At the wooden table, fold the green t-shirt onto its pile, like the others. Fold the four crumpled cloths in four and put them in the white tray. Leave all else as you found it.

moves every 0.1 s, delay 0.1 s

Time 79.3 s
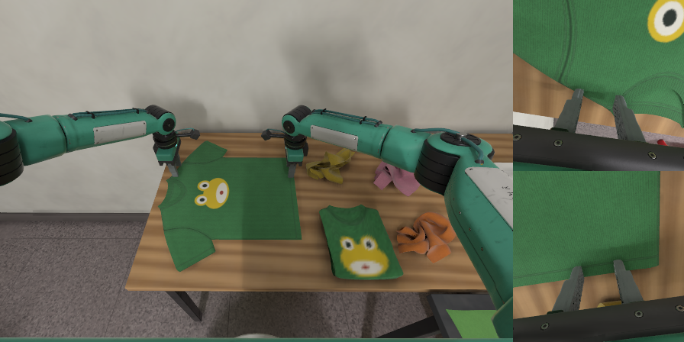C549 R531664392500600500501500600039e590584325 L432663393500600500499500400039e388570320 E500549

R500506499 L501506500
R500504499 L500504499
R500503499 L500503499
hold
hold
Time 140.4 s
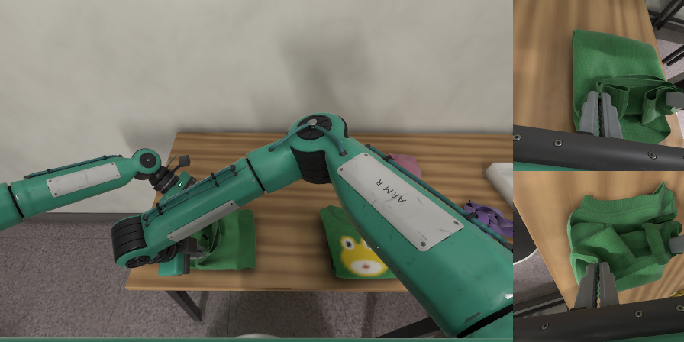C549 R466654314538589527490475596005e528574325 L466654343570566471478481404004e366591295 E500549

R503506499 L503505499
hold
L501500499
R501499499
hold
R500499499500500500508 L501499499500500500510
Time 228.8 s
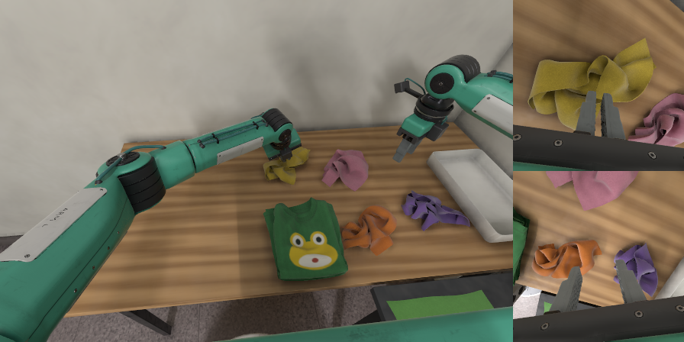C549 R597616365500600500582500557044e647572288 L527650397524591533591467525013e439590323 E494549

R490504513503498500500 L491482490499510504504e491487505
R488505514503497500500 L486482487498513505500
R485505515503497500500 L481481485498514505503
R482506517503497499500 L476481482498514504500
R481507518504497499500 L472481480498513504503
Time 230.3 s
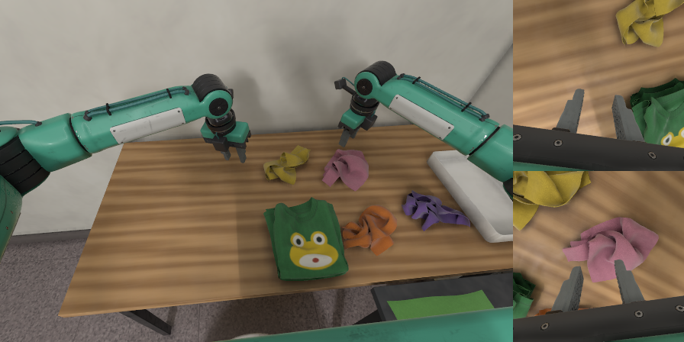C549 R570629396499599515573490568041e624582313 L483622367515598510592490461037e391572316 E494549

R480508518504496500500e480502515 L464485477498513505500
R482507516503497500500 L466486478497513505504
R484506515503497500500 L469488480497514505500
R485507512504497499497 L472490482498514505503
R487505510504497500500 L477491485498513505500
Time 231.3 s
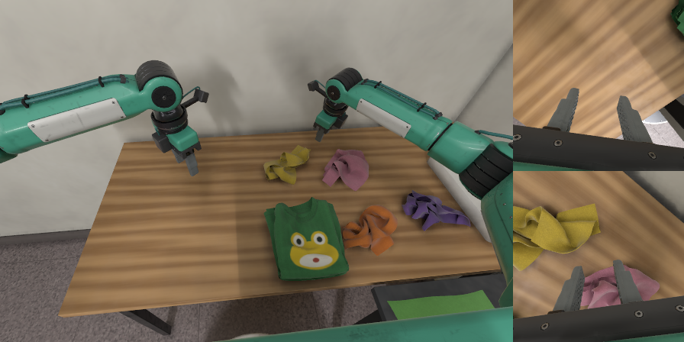C549 R557636409498597525565482574038e613585320 L458612351501600500565500424050e375563307 E494549

R500499499501500500500 L500499499500500500500
hold
hold
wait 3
R501499499 L501500499
hold
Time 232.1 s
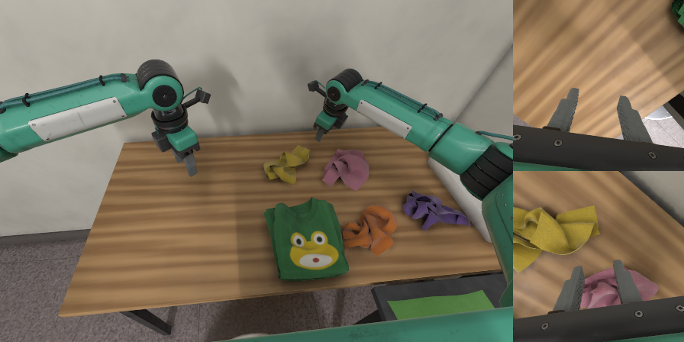C549 R557636409498597526565482574038e614585319 L458612351501600500564500423050e376563307 E494549

L500499499
hold
hold
R497501501499499501500
R494504503498499503500
R490508507497498504500
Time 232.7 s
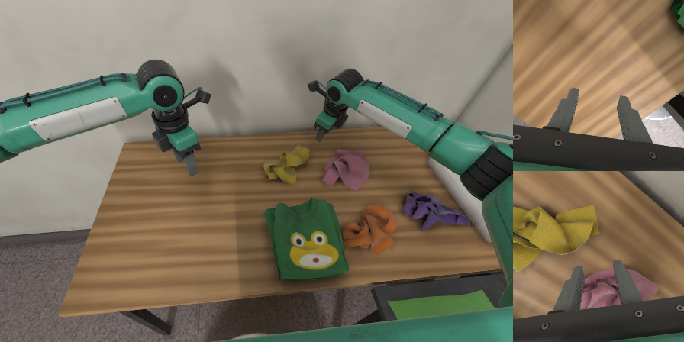C549 R557636410496597525564483575038e612586320 L458612351501600500564500423050e376563307 E494549

R486511510497498504500
R482515513498498503500
R481517514498499503500
R480519514498499503500
R481519514498498504500
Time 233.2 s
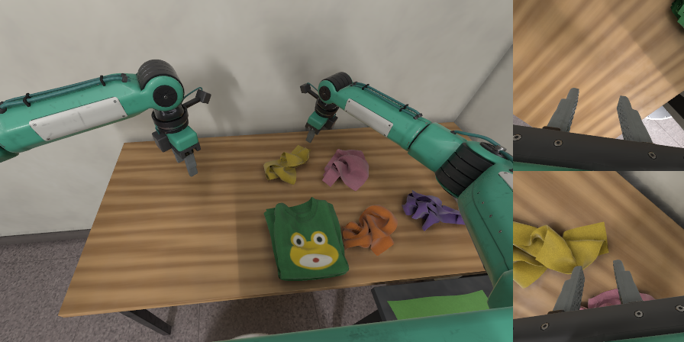C549 R549644416489597520563491577038e600589325 L458612351501600500564500423050e376563307 E494549

R482520513498498504500
R485519511498499504500
R488518508498499503500
R493516505499498503500
R497515501
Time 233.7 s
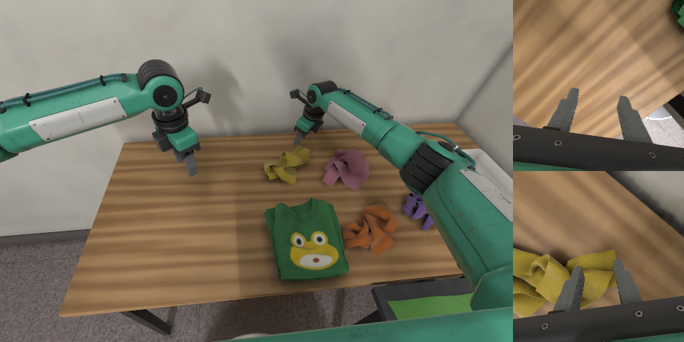C549 R541655423482597515561499579038e587592329 L458612351501600500564500423050e376563307 E494549

R501514499500500501500
R502512498
R502511498
R502510497
R501509497
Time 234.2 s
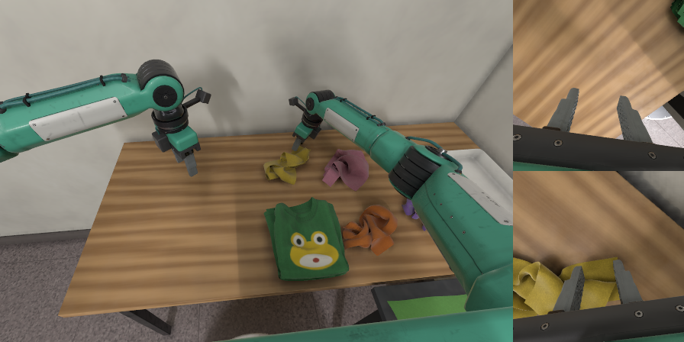C549 R541662423481597514561500580038e585595328 L458612351501600500564500423050e376563307 E494549

R501507498
R500505499
R500503499
R501503498500500500497
hold
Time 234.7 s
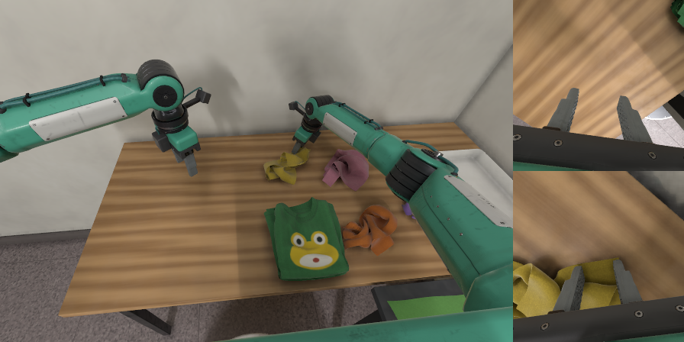C549 R541665423481597515560500580038e584596328 L458612351501600500564500423050e376563307 E494549

hold
hold
hold
R501503498500500500496
hold
hold
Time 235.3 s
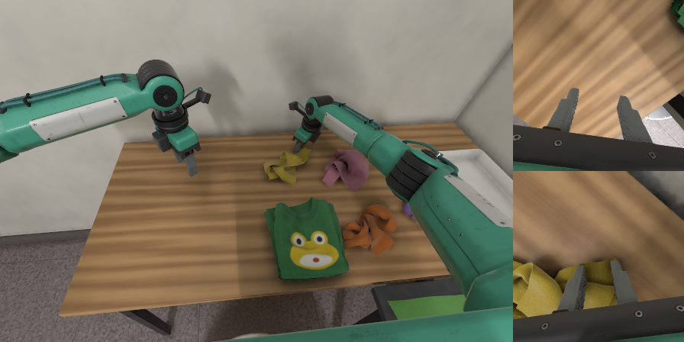C549 R541665423481597515560499580031e585596328 L458612352501600500564500423050e376563307 E494549

hold
R501503498499500500494
hold
hold
hold
R500503498500500500495
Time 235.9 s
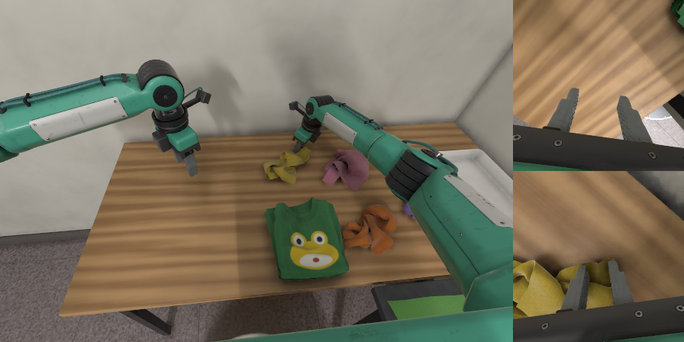C549 R541665423481597515560500580025e584596328 L458612352501600500564500423050e376563308 E494549

hold
hold
hold
R501503498499500500494
hold
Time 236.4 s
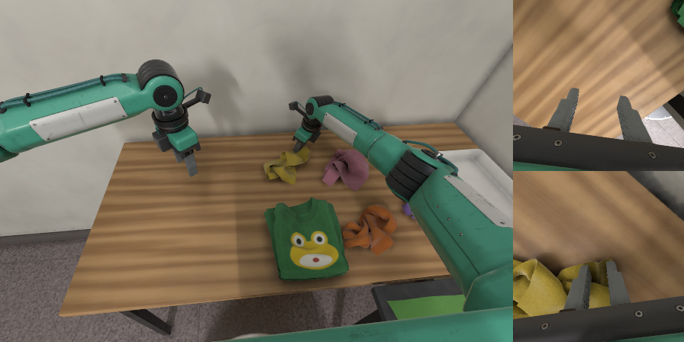C549 R541665423481597515560500580015e584596328 L458612352501600500564500423050e376563308 E494549

hold
hold
R500503498500500500496
hold
hold
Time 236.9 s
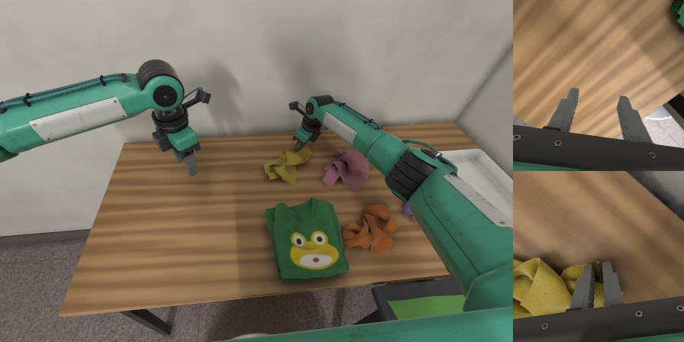C549 R541665423480597515560500580011e584596328 L458612352501600500564500423050e376563308 E494549

hold
R500503498500500500496
hold
hold
hold
R500503498499500500495
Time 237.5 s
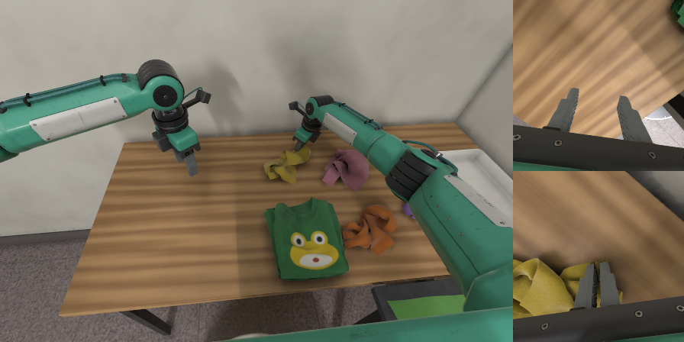C549 R541665423481597515560500580005e584596328 L458612352501600500564500423050e376563307 E494549

hold
hold
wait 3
R500499497 L500500499501501499500
R499495496e502496500 L499499499502502498500
R499487495e506493501 L498499498502502497500
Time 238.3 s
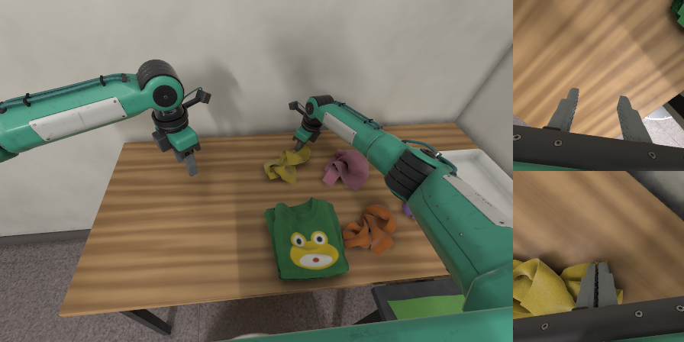C549 R541665423481597514560500580002e585596328 L458612351502600501564500423050e375563306 E494549

R498479494 L498498496502502497500
R497475493500500500500 L497499496502502497500
R497474493500501500500 L495499496502502497503
R497473494500503500500 L494499496502502497500
R496471493500505499500 L494499495502501497500
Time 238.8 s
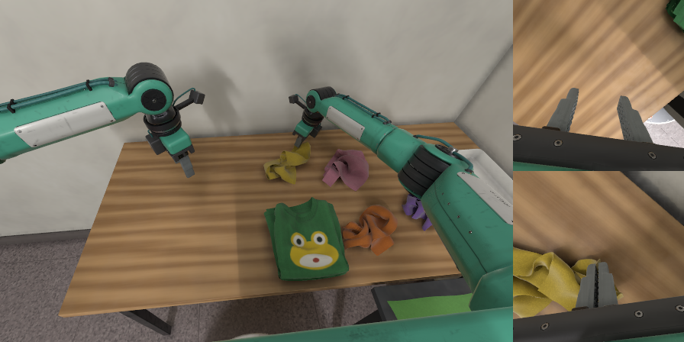C549 R540654420481597515561500579002e591592328 L456612350507600504561499421053e370564302 E494549

R496468492500507499500 L493499495502501497500
R495466490499507499500 L493498494502502497500
R495462490499507500500 L492498494502502497500
R494460489500507500500e506485503 L492499494502502497500
R494459488500507499500e505484503 L491499494502502497500
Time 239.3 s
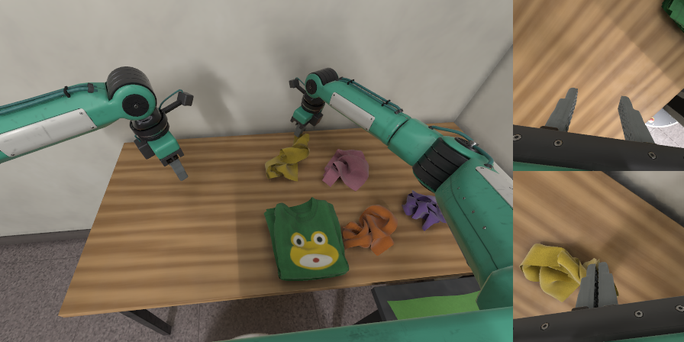C549 R537637416484597517570500571002e597586328 L452612348513599507558499419053e364565297 E494549

R493457488500507499500e503482504 L491498494502502497500
R491456487499507499500 L490498493502501497500
R492456486499507500500 L490499493502501497500
R491457485499507500500 L489499493502502497500
R491458485500507499500 L489498493502502497503
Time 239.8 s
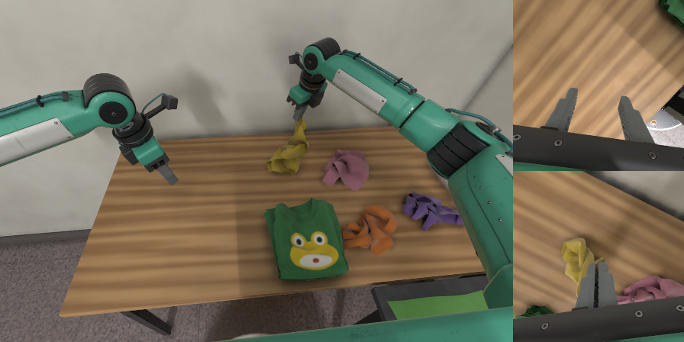C549 R533615409487598518579499562002e600578329 L447612345518598511556498417053e358566289 E494549

R490459485500506499500 L490498492502502497500
R490461484499507499500 L490499492502502497500
R489464484499507500500 L489499492502502497500
R488467483499507499500e493484505 L489498493502501497500
R487469482499507499500e492484505 L490498493502501497500
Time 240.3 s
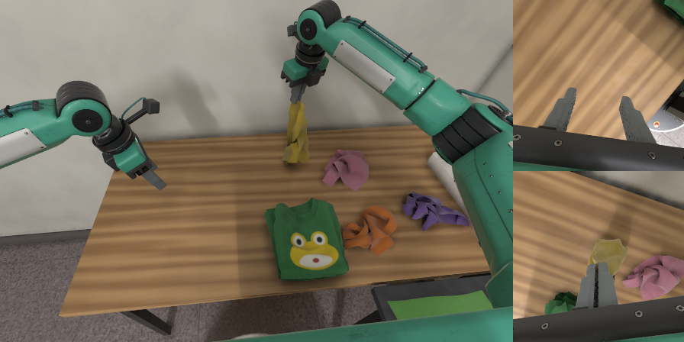C549 R528595402491598519586498551002e598570331 L441611342524596513553498415056e352567280 E494549

R485470480498508499500e489483506 L490498493502502497500
R482471477498509499500e489477506 L489498493502502497500
R479471475498509499500e491468505 L490498493502502497500
R477473474498509499500 L491498493502502497500
R477476474498509499500e489465503 L491499493502502497500
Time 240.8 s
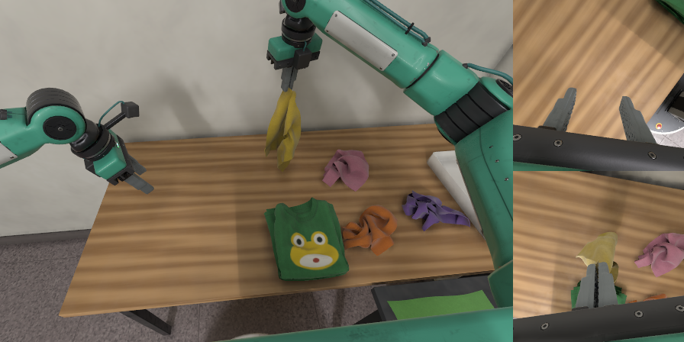C549 R518580391495598517593498538002e593557334 L435611339530594516550499413056e347567271 E494549

R477483476497509499500e488465502 L491499494502501497500
R478486477498509499500e488469501 L492498494502501497500
R476493477498507500500e483483503 L492498494502502497500
R475494478498506500500e483490503 L493498495502502497503
R474497478498505501500e483486502 L494499495502502497500
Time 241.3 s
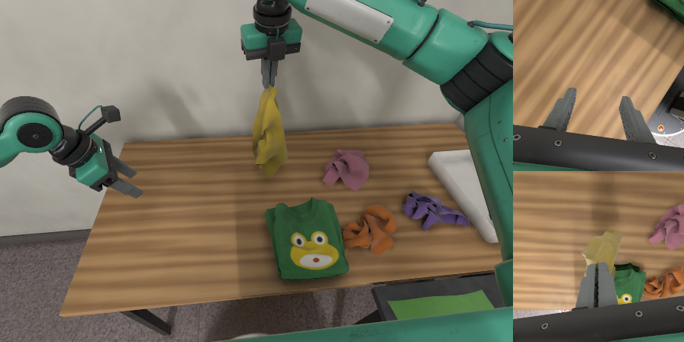C549 R505573379499599514597497524002e586544335 L431610336536592518547499412057e343566262 E494549

R473497478498505501500e481485502 L495499495502502497500
R473497477498505501500e481490502 L495499496502501497500
R474498479499505501500 L496498496502501497500
R476498482499504501500 L497498497502502497500
R480498484498504501500 L498499497502502497500
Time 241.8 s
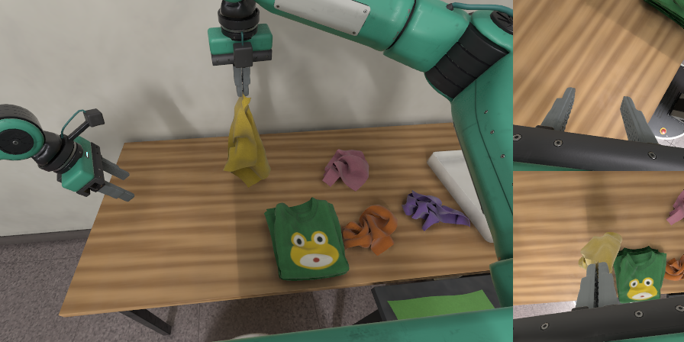C549 R491572368499599511599499515002e577539336 L428610334541589520544499410059e341566256 E494549

R486499488498505500500 L498499498502501497500
R491499492499505500500 L500499498502501497500
hold
R500499498 L501499499500501500500
hold
